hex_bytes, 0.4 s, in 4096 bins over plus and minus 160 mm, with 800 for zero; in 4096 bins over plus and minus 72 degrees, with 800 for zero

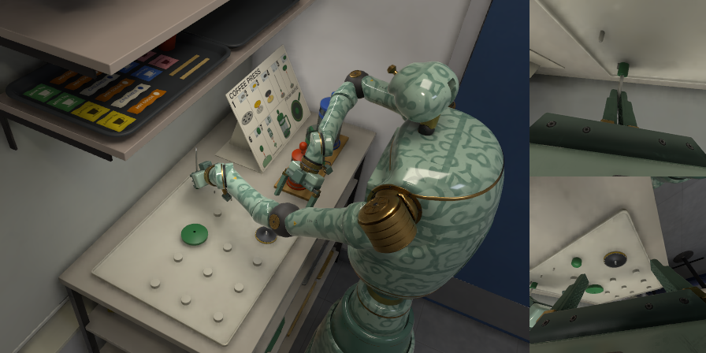R 152 1052 1070, -36 87 -34, 69 1 -72, 110. L -164 1095 1228, -51 57 64, -79 0 -62, 5. Base. Camera 1165, 4 66 75, 100 -6 0

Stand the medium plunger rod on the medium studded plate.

8008008008008008000006EF7F86F780C80380AFFF800800800
